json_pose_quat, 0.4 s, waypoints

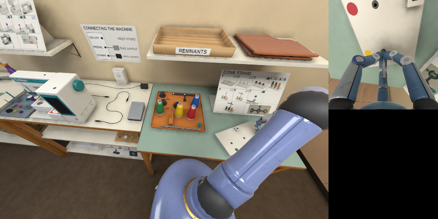R 426 -374 855, 2 -1 -100, 98 -22 2, 0, tips 0 -8 146, 7 4 146, -7 3 146. Base. Camera 16 160 1470, 64 7 -77, 11 -99 0
{"arm": {"position": [0.426, -0.374, 0.855], "rotation": [0.010, 0.780, 0.625, 0.007], "gripper": 0.000, "thumb": [0.000, -0.008, 0.146], "index": [0.007, 0.004, 0.146], "middle": [-0.007, 0.003, 0.146]}, "base": [0.000, 0.000, 0.000]}

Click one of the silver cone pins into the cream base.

{"arm": {"position": [0.426, -0.375, 0.846], "rotation": [0.009, 0.780, 0.625, 0.007], "thumb": [0.000, 0.004, 0.139], "index": [-0.007, -0.004, 0.136], "middle": [0.007, -0.004, 0.137]}}
